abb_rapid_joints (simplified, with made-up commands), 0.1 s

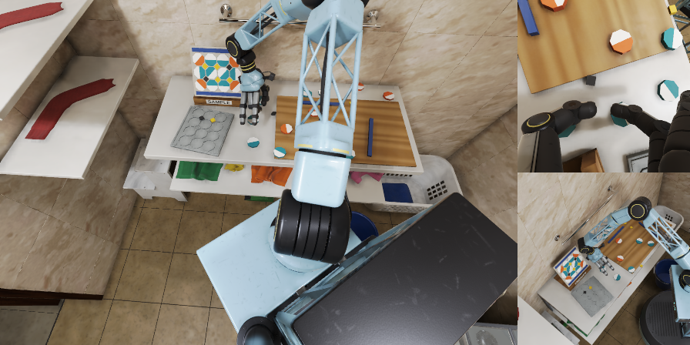R joints 44 57 37 93 -46 69 -109, 636 -269 48, -38 -11 -92, -51 85 11, 21, tips 0 -23 158, 30 124 157, 0 21 161, -30 124 157. Torso joints 540. Camera -5 167 853, 40 -26 -88, -55 -84 0
MoveAbsJ [43.8,57.1,36.6,92.7,-45.7,69.2,-108.8], v10, fine, tool0;
g_MoveTo 20.5;
Set_thumb [0.0,-23.0,158.2];
Set_index [30.3,124.5,157.3];
Set_middle [0.0,20.8,160.5];
Set_ring [-30.3,124.1,157.2];
Set_torso [539.7];

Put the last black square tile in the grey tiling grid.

MoveAbsJ [43.6,57.9,34.4,92.5,-49.2,70.5,-112.1], v300, fine, tool0;
g_MoveTo 20.7;
Set_thumb [0.0,-23.4,158.3];
Set_index [30.3,124.2,157.4];
Set_middle [0.0,20.9,160.5];
